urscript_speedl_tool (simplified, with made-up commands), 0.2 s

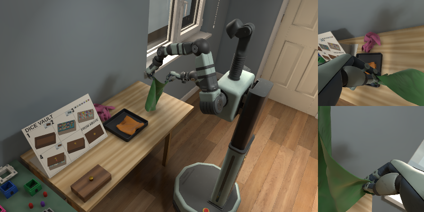R 130 993 1550, -62 78 -2, -64 -50 58, 0, tips 12 36 105, 19 42 106, 2 39 106, -10 38 102. L 29 885 1418, 27 94 18, 93 -31 18, 0, tips 13 -40 105, 22 -43 106, 2 -39 105, -8 -36 47. Base. Camera 1194, 5 62 79, 100 -8 0

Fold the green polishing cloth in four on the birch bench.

right: speedl(in_tool([0.012, -0.016, 0.008, -0.16, -0.04, -0.50]), a=5)
right: rq_move(255)
right: set_thumb([0.000, 0.000, 0.000])
right: set_index([0.000, 0.000, 0.000])
right: set_middle([0.000, 0.000, 0.000])
right: set_ring([0.000, 0.000, 0.000])
left: speedl(in_tool([-0.004, 0.000, 0.008, 0.09, -0.06, 0.27]), a=5)
left: rq_move(255)
left: set_thumb([0.000, 0.000, 0.000])
left: set_index([0.000, 0.000, 0.000])
left: set_middle([0.000, 0.000, 0.000])
left: set_ring([0.000, 0.000, 0.000])
set_base([0.000, 0.000, 0.00])
